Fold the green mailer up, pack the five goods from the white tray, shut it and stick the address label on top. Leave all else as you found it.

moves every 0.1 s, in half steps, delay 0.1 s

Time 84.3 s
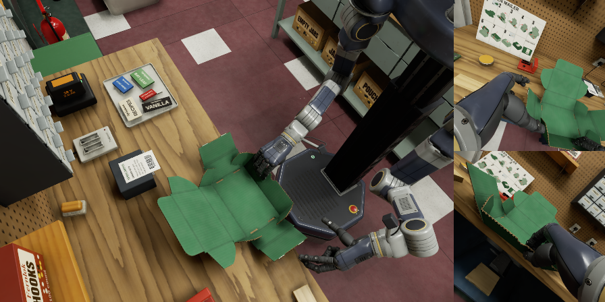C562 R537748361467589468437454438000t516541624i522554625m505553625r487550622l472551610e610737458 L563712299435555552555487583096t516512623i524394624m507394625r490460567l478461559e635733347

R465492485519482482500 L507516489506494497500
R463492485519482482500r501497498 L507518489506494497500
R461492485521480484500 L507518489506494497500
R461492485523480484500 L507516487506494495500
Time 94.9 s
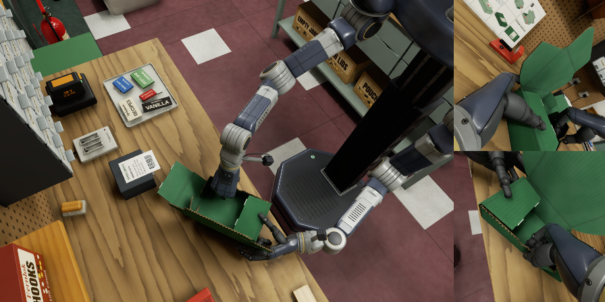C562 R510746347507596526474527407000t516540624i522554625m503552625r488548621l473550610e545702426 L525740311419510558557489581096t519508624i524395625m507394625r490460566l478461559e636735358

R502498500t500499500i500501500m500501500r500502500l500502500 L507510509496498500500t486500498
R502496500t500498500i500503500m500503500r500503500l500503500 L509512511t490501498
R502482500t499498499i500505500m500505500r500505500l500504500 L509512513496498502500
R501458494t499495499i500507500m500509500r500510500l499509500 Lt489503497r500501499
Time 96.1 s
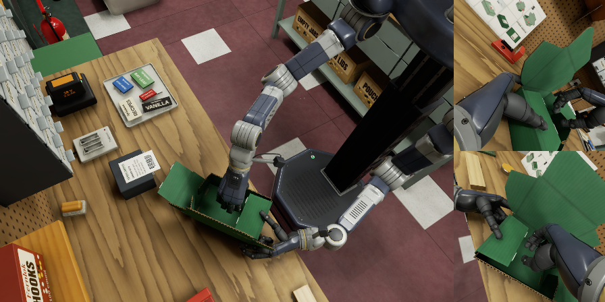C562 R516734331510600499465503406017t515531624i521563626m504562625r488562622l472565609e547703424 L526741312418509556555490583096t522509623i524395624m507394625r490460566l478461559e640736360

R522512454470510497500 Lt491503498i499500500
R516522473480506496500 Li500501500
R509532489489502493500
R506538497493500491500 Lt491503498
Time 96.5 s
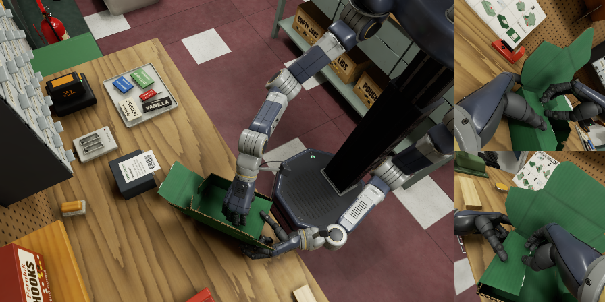C562 R520737321512597480460486409016t515531625i521563626m504562625r488562622l472565609e552709425 L526741312418509556555490583096t521509623i524394624m507394625r490460566l478461559e639735360

R506538499493498487500 L500504504500502498500
R506538499493498485500 L500502502507502493500
R508536497493498485500 L500498502513500493500r501499500
R514534497495498486500 L500494500515500493500t494502498
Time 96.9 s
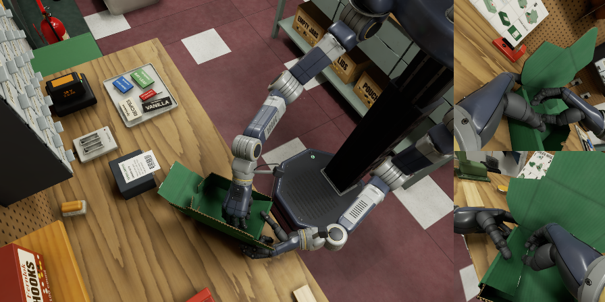C562 R521743320521595476459486410016t515532625i521563626m504562625r488562622l472565609e554712425 L526741313418509557555486582096t518510622i524394624m507394625r490460566l478461559e639735360

R516530497497498490500 L500492500517502492500t497502499
R522528496497498494500t501499500 L500488498517500492500t502502500
R524526494 L498490500516500495500t502500502
R526526494i501502501
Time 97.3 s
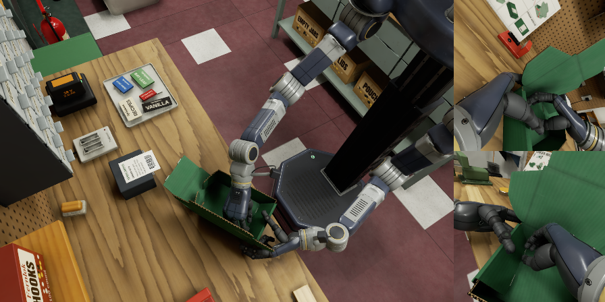C562 R523748319528592471458485410015t515531624i520560625m504562625r488562622l472565609e556713425 L527739312418507557553471580096t515513621i524394624m507394625r491459566l478461559e638735359

R528526494504496498500i501503501 L496496504502502500500t501499501
R532528493i501504501 Lt500499500r499501500
R533532491
R535534491i502504502m499502501
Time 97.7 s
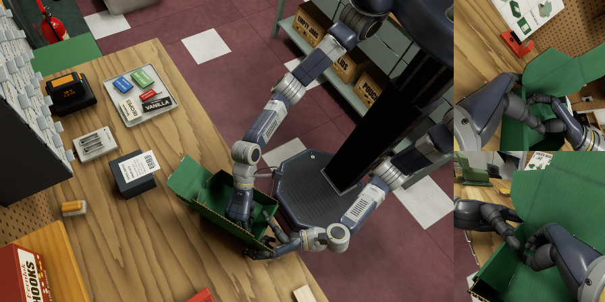C562 R524749318528591469457483411014t515531624i520560624m504561625r488562622l472565609e557714425 L527739311418507557553469579096t515512623i524394624m507394625r490460567l478461559e638735359

R536534493i502505502m499503501
R534534493
Ri503506503 Lr500500499
Rm500503500
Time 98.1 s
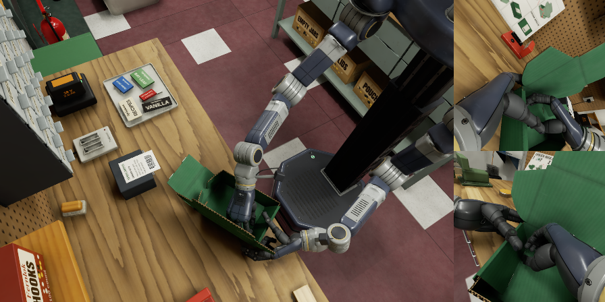C562 R525749317527591469457482412014t515531624i520560624m504561625r488562622l472565609e558715425 L528739311418508556552469580096t515512623i524394624m507394625r490460567l478461559e638735359

hold
Ri503507503m500504501
Ri503508503 Lr499501499
Rm500505501
Ri503509503
Lr500500498
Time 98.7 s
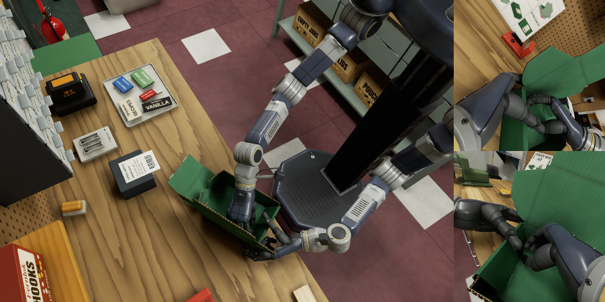C562 R525749317527591468457482412015t515531624i521560625m504562625r488562622l472565609e558715425 L528740310418508556552469580096t515512623i524394624m507394625r489460567l478461559e638735359

Rm499504501
Ri503509503
Ri503510503
Rm499504501
hold
Ri503511502
Rm500504500
Lr501501499
Ri503511502
R530532493
Ri503511503 Lr500501498
Rm500502500
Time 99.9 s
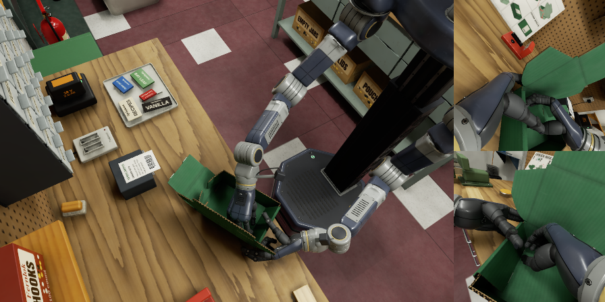C562 R526750318527591468457482412017t515531624i521562625m504564625r488562622l472565609e558715425 L528739310418508556552469580096t515512623i524394624m507394625r491460567l478461559e638735359

hold
hold
Rm499502501 Lr499501498
Ri503511503
hold
Rm500501501
hold
Ri503512503
hold
Rm500500499
hold
Ri503513503 Lr500500498
hold
hold
Ri502514504
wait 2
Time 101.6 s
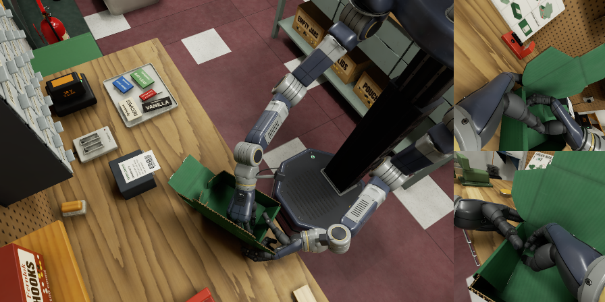C562 R526750317527591469457482411015t515531624i521561625m504562625r488562622l472565609e558715425 L528739310418508556552469580096t515512623i524394624m507394625r490460566l478461559e638735359

Ri503515503 Lr501501499
Rm500502501
hold
Ri503516502
Lr500501498
Rm500501500 Lr499501498
Ri503516502
hold
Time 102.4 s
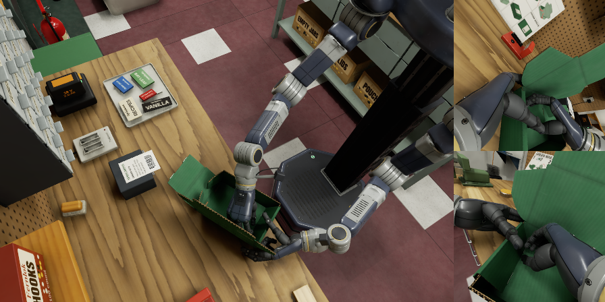C562 R526749317527591469457483411016t515531624i521562625m504563626r488562622l472565609e558715425 L528739310418508556552469580096t515512623i524394624m507394625r490460566l478461559e638735359

Rm500501500
Rm499500500
Ri504516504m499500500
Rm499500500
Rm501500500
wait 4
Ri503517504
Lr500500499
hold
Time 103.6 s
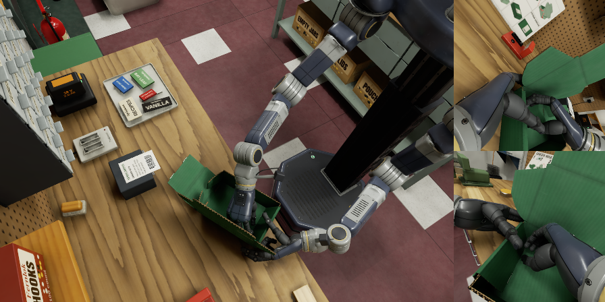C562 R526750317527591469457483411016t515531624i521562625m504562625r488562622l472565609e558715425 L528739310418508556552469580096t515512623i524394624m507394625r490460566l478461559e638735359

hold
hold
Ri503518502
hold
hold
hold
Ri503518503
hold
Lr500501498
hold
hold
Ri503519503
hold
hold
hold
hold
hold
hold
hold
Lr500501499
hold
Ri503520503
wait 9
Lr499500498
hold
hold
hold
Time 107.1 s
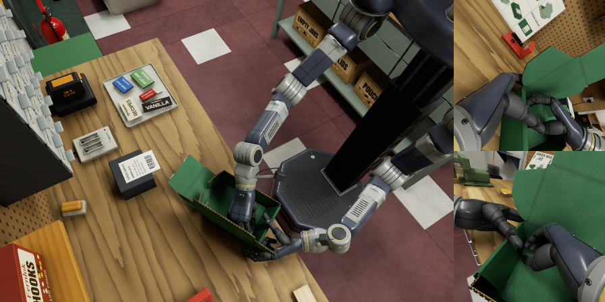C562 R526750318528591469457483411016t515531624i521562625m504562625r488562622l472565609e558715425 L528739310418508556552469580096t515512623i524394624m507394625r490460566l478461559e638735359

hold
Ri504521503 Lr500501499
hold
hold
hold
Lr501500498
hold
hold
hold
Lr500501499
hold
Lr499501499
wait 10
Ri503521502
hold
hold
Ri503520503 Lr500501499
hold
Ri503520504
hold
hold
Ri503519503
Lr500501498
hold
hold
hold
hold
Ri504519503
Ri504518503
Lr500500498
hold
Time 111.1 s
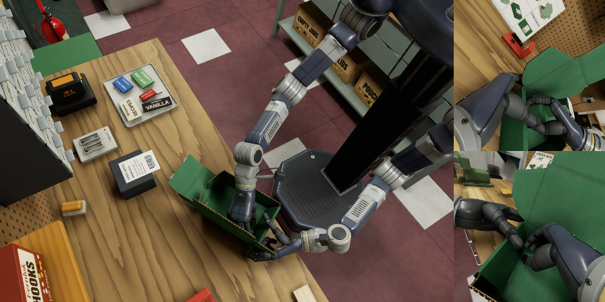C562 R526750317528591469457483411016t515531624i521562625m504562625r488562622l472565609e558715425 L528739310418508556552469580096t515512623i524394624m507394625r490460566l478461559e638735359

hold
Ri503518503
hold
hold
hold
Ri503517503
hold
hold
hold
hold
Lr500501499
hold
hold
Ri503516503
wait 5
Ri502516503
hold
hold
Lr500501498
hold
hold
hold
Ri503516504
hold
hold
hold
Ri504517502
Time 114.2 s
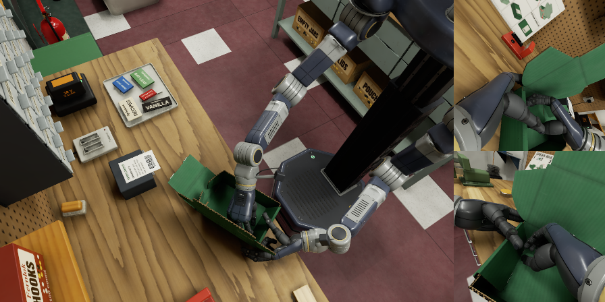C562 R526750317528591469457483411015t515531624i521561626m504562625r488562622l472565609e558715425 L528739310418508556552469580096t515512623i524394624m507394625r490460566l478461559e638735359

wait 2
Lt500496502i500502501m500501500r500500499
R524526498508498497500i503517502 L494494519500510502500t500495502i500506502m500505500
R520520500508504497500m499500500 L498496518500516502500r499500500
R516514501506506499500 L499496516500518502500t500496501m500501500r500500499
R510508501506506499500 L503498514498518500500t500491502i499505501m500502501r500500497l501500499
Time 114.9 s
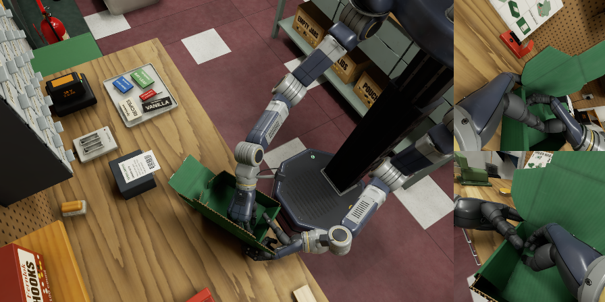C562 R526750318527591469456484412016t515531624i521563626m504562625r488562622l472565609e558716425 L528739311420509559554470579096t515508624i524398625m506397625r490459567l478461559e637735358

R506502503504508500500 L505498514498518500500t500486502i499507501m500505501l501500497
R504498504502508500500i502511501 L507500511498516500500t500489502r500500497
R505496506502504500500i501505500 L507502509494510505500t500494500r500500497l501500497
R507498507i500499500 L505504508491504509500t499512497i500495499m500498499r500500502l500500502
